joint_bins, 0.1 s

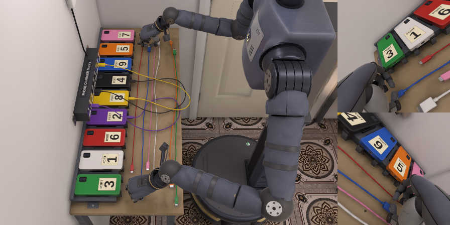R joints -1 20 6 102 16 -66 -6, 498 -367 30, 1 -15 -99, 100 4 0, 1, tips 18 35 106, 18 59 108, 7 43 74, -10 40 66, -22 40 59. L joints 0 53 -21 104 28 -51 35, 478 364 28, 0 0 -100, -100 -5 0, 1, tips 18 -35 107, 18 -59 108, 6 -43 74, -10 -40 66, -22 -39 59. Torso joints 820. Base. Camera 368 805 1144, 2 -58 -82, -100 -3 0

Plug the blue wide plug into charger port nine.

129 125 126 125 122 129 130 2 128 128 128 128 128 128 128 128 128 128 128 128 128 128 128 128 122 127 125 121 127 132 2 128 128 128 128 128 128 128 128 128 128 128 128 128 128 128 128 128 128 128
